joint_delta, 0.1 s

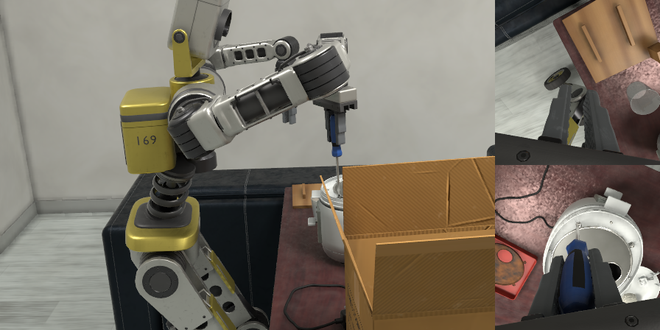R joints 118 26 -97 110 -66 88 55, 359 -61 319, 1 -3 -100, -44 90 -3, 24. L joints 96 96 -87 127 96 -99 74, 290 391 243, -1 0 -100, 69 -73 0, 15. Torso joints 395. Base. Camera 128 -1618 817, 1 94 -33, 100 -4 -7

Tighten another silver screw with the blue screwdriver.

R525495461496522468762476 L500499500499500500500500
